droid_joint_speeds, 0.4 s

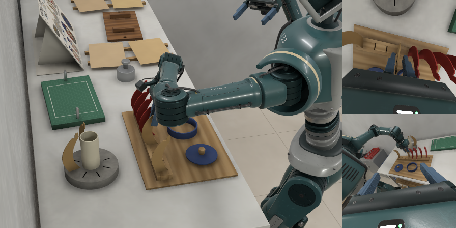R joints 19 35 22 129 -67 97 -15, 330 -193 347, 14 93 -34, 96 -21 -19, 110. L joints 85 50 -96 112 -110 87 109, 452 236 125, 17 17 -97, 72 -70 0, 20. Torso joints 466. Base. Camera -306 1463 1161, 40 -71 -57, -86 -51 3

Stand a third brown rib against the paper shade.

[0.00, 0.00, 0.00, 0.00, 0.00, 0.00, 0.00, 0.00, 0.00, 0.00, 0.00, 0.00, 0.00, 0.00, 0.00, 1.00, 0.000, 0.000, 0.000, 0.000]
